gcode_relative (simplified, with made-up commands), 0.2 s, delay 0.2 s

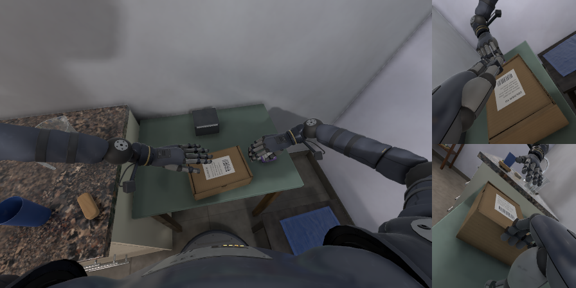R 432 -224 67, -4 41 -91, -10 91 41, 65, tips 15 7 125, 21 87 125, 4 87 125, -12 88 122, -28 89 109. L 377 74 133, -1 -26 -96, -15 95 -26, 29, tips 56 -104 74, 27 -144 96, 5 -151 105, -18 -145 97, -40 -123 85. Base. Head -6 56. Camera 121 -7 670, 56 -6 -83, -11 -99 0

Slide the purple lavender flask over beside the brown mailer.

T1 G91 G1 X-3.9 Y-5.8 Z2.2 A0.3 B0.3 C-8.4 S64.8
T2 G91 G1 X0.0 Y0.0 Z0.0 A0.0 B0.0 C0.0 S28.9
